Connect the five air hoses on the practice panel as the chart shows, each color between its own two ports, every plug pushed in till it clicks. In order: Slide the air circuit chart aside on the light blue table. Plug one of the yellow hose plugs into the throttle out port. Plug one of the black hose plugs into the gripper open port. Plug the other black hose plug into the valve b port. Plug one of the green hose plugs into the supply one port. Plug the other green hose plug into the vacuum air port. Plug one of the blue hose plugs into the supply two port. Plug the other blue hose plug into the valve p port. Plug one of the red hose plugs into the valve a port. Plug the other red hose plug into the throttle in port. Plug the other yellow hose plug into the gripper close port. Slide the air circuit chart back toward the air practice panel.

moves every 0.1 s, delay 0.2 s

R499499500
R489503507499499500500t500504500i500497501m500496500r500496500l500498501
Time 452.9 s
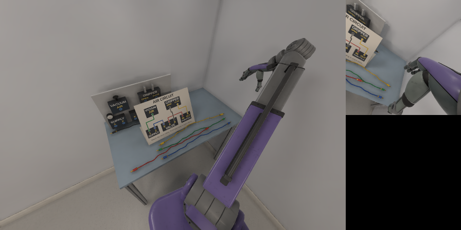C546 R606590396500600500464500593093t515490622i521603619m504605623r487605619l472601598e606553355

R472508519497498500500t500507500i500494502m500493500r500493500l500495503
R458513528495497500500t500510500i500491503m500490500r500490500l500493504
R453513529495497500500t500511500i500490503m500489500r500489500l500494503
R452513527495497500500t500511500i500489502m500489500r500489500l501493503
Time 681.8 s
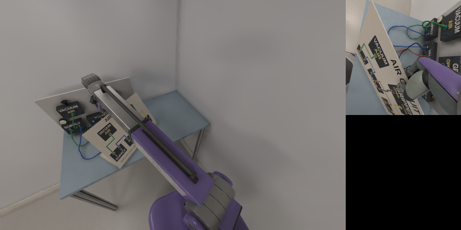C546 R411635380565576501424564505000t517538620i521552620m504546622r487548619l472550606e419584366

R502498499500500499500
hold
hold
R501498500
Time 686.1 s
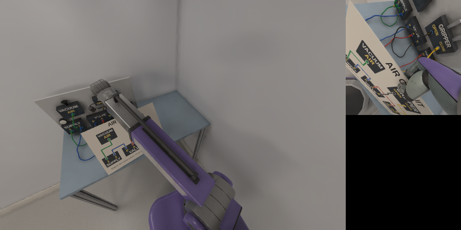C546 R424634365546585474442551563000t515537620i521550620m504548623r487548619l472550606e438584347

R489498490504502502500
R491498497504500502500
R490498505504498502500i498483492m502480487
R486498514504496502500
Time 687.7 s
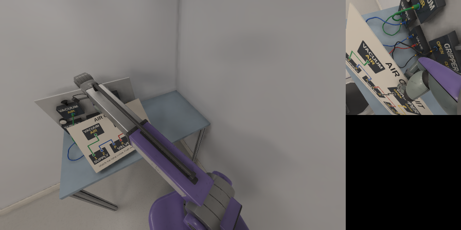C546 R401634376556575463443566549000t515536620i521549619m504546622r488545618l472550606e410584368

hold
R508500489503497502500t503535479
R514499480506494505500
R518499477508493506500i499486493r501497498
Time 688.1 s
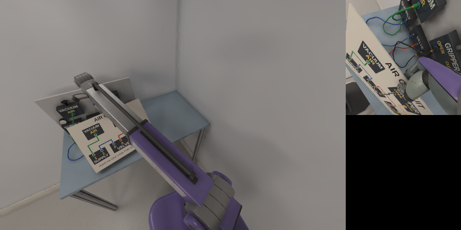C546 R401634376556574463443566549000t515536620i521549619m504546622r488546619l472550606e410584368

R516498481508493506500
R511498487506495505500
R506499492505496504500t502527487i499488495m502484490r500499499
Rt500510496i500496498m500495497r499500500
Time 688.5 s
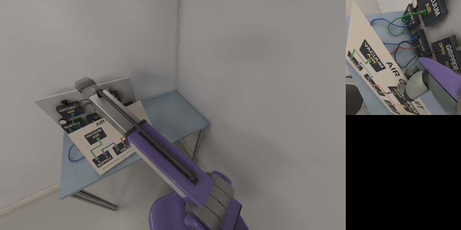C546 R407634368552582477434556549000t516537620i521550620m504547622r489545618l472550606e419583356

R502499498t500499500i499500500m500501500r500501500
Ri499500500l500501500
Rt500499500i499500500m501501500r500501500l500502500
Rt500499499r500502500
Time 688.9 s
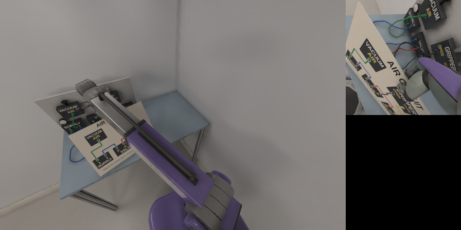C546 R407635367551584481431553549000t516535621i521552620m504549623r488546618l472550606e423584351

Rt499497499i500502500m500502499r500504500l500504501
Rt499494500i500508502m500509500r500506500l499508501
Rt499491501i500514503m500517499r500515501l500513501
Rt500490502i500515502m500513500r499519502l500514501
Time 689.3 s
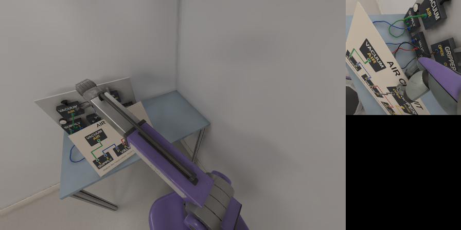C546 R407635367551584481431553549003t516533620i521553620m504550623r488549618l472553607e423584351

Rt500489502i500513501m500515500r500514501l499514501
Rt500493501i500507500r500510500l501508500
Rt500497500r500507500l501505500
Rt500501500l501503500
